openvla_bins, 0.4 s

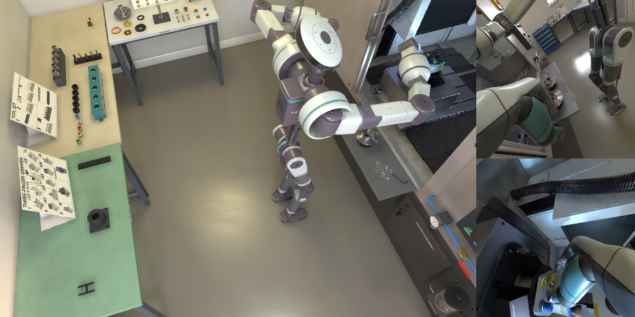R 1107 -591 2100, 69 51 51, 24 -83 51, 27, tips 22 25 153, 22 91 154, 9 54 93. L 605 -598 2245, 7 52 85, -34 -79 51, 19, tips 22 -31 153, 23 -85 155, 9 -55 93. Base. Camera 1805, -5 -53 -84

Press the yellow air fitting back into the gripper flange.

128 129 130 128 128 128 57 128 128 128 128 128 128 128 128 128 128 128 128 128 128 128 41 128 128 128 128 128 128 128 128 128 128 128 128
